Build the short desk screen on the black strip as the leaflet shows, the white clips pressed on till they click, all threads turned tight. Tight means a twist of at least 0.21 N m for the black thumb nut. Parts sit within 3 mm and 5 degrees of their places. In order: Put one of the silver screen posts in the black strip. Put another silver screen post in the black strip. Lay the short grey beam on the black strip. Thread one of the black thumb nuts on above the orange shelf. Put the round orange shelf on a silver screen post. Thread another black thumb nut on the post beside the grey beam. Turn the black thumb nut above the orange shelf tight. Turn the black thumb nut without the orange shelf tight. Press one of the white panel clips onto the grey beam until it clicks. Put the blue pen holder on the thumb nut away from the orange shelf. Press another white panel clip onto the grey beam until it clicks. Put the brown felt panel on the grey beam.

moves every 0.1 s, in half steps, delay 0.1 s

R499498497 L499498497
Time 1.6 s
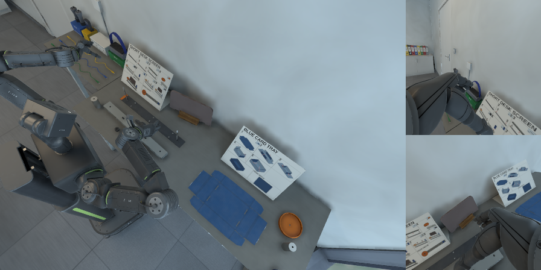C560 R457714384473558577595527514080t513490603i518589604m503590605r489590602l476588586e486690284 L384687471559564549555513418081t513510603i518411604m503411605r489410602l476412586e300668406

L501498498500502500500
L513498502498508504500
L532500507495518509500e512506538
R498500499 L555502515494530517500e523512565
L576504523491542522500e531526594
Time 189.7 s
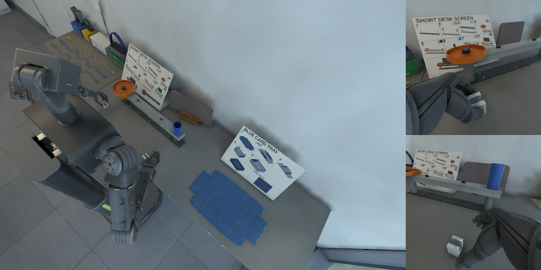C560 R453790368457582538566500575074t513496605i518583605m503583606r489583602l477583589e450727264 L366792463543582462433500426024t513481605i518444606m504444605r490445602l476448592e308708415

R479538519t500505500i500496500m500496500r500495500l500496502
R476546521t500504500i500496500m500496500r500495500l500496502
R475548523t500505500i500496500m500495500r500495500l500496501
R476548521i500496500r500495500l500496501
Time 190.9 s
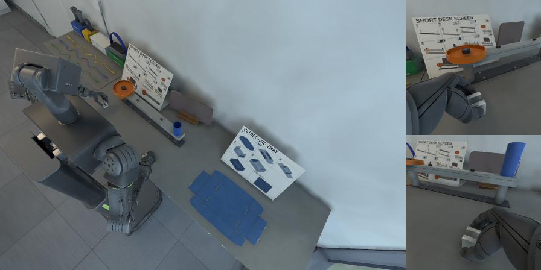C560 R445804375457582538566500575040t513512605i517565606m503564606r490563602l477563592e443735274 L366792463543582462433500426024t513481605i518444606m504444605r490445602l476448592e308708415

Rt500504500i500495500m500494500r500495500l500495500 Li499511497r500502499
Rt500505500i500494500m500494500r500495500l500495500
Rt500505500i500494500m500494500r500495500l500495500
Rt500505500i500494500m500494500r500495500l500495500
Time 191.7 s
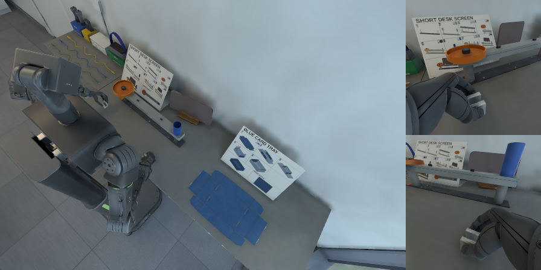C560 R445804374457582538566500575026t513516605i517555606m503555605r490553602l476552592e443735274 L366792463543582462433500426024t512481605i517444606m504444605r490445602l476448592e308708415

Rt501524493i500490497m500493498r500497499 Lt501479494
Ri500489497l500499500
Rm501492497
hold
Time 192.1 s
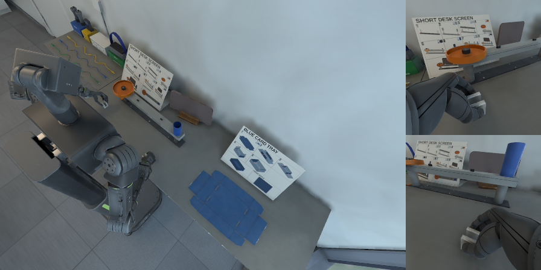C560 R445804374457582538566500575024t514519604i518556605m503555606r489554602l476551592e443735274 L366792463543582462433500426024t512481605i517444606m504444605r490445602l476448592e308708415

R501490498 L503486499
R501470498 L507466499e487480495
R504446502 L513436500e476456499
R506426510500498500500 L523406498e470438501
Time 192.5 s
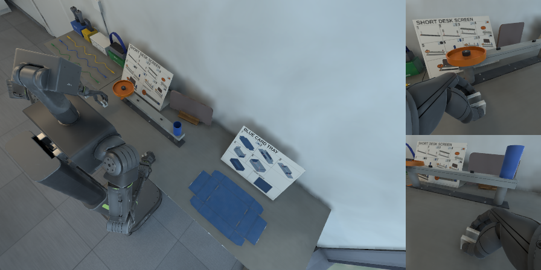C560 R445801374457582538566500575023t514519604i518555605m504555606r489554602l476550592e442735273 L366789464543582462433500426024t512481605i517444606m504444605r490445602l476448592e307706415

R513418531 L540388500e471426508
R523422561500496500500 L560384501e479434510
R534428587503496499500 L584398502499500497500e494452521
R541432604503494499500 L606416504e510458546
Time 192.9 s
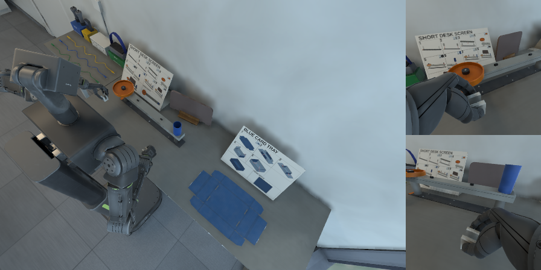C560 R447789381457582537565500576023t514519604i518555605m504555606r489554602l476550592e443734273 L373771464542582462433500425024t512481605i517444606m504444605r490445602l476448592e302695415

R541436604503494499500 L617442503500500496500e529458571
R539442596 L615466503e543466583
R534446587503496499500 L609482502499498497500e547488571
R533448586503496499500 L606492502499498497500e546526550
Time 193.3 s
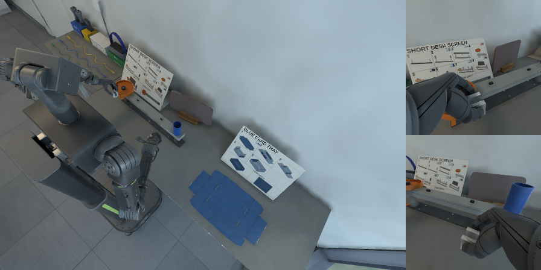C560 R454778398456582537563499578023t514519604i518555605m504555606r489554602l476550592e450742287 L392762464544581461433501426024t512481605i517444606m504444605r490445602l476448592e306688426

R535444590501494498500 L613494503e549564532
R536440597501494498500 L620506503502498496500e557594520
R540436603501494498500e567508615 L623520504
R540450603503494499500e574498610 L606534502501498498500i500511496m499506498r501502500
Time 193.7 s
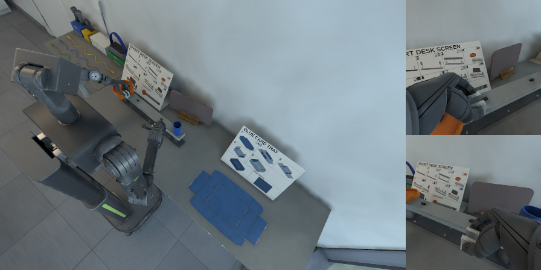C560 R460769414455582535560498580023t514519604i518555605m504555606r489554602l476550592e457747303 L410762465545581462434501425024t512481605i517444606m504444605r490445602l476448592e314696432

R540470599e573490600 L580540501
R531500576503496499500t500522494r501496499e562486572 L547532499
R519524543e541488539 L521518497501500498500
R508532515e520494513 L506506496
